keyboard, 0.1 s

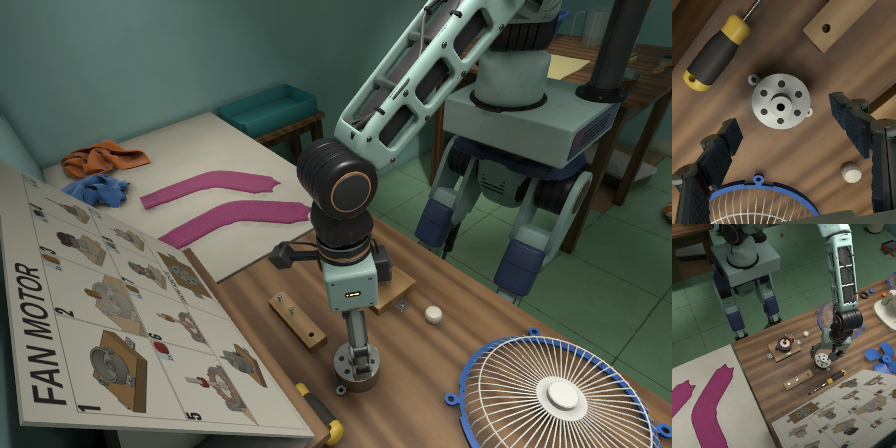R -19 491 337, 0 100 0, -13 1 99, 96. Base. Camera 1338, -6 63 78, 100 10 0

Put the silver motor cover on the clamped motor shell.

> f3
